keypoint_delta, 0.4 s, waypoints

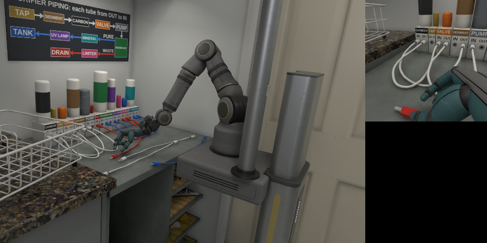R -214 412 1059, -35 70 -63, -87 0 49, 11, tips 13 23 104, 13 56 105, 6 36 62. Base. Camera 447, 2 26 97, 100 -9 0

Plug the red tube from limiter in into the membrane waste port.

R491525487507501499498501502t500499500i500500500m500501500 B500500500
